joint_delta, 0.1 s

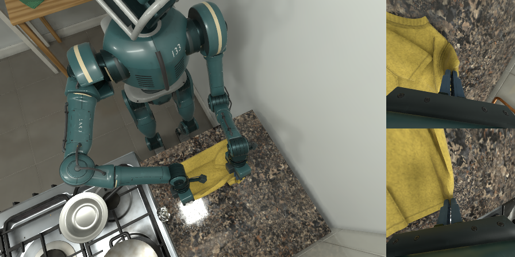R joints 89 25 -114 95 -118 60 -8, 526 -96 175, 38 0 -93, 93 0 38, 4. L joints 29 -3 -15 97 -1 -104 105, 537 129 212, 37 0 -93, 93 0 37, 4. Torso joints 478. Base. Camera 568 -106 1124, -31 16 -94, 43 90 2

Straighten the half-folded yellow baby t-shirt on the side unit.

R502509491543433511561501 L467506490564487507505503
